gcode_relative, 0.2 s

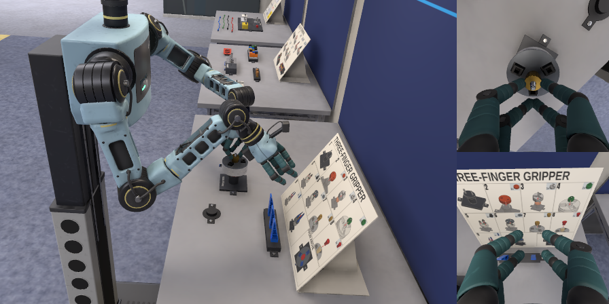R 519 -152 261, 69 0 -73, 0 -100 0, 28, tips 19 -22 131, 19 22 131, -19 22 131, -19 -22 131. L 385 175 124, -5 11 -99, -88 -47 0, 19, tips 19 18 130, 19 -18 130, -19 -5 130, -19 5 130. Base. Camera 341 -1059 837, 2 87 -50, 100 1 6

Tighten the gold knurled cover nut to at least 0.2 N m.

T1 G91 G1 X0.0 Y0.0 Z0.0 A0.0 B0.0 C0.0 S27.8
T2 G91 G1 X-0.5 Y0.0 Z0.7 A0.0 B0.0 C0.0 S4.6
T2 M100 (middle) 0.0 0.6 -0.9
